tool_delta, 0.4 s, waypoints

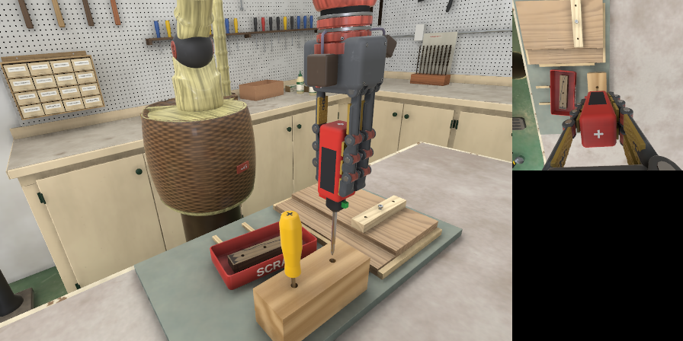R 105 187 393, -1 100 -2, 59 -1 -81, 41. Base. Camera 435, -3 41 91, 100 7 0

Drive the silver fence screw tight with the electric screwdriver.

R537489499499500500491 B500500500
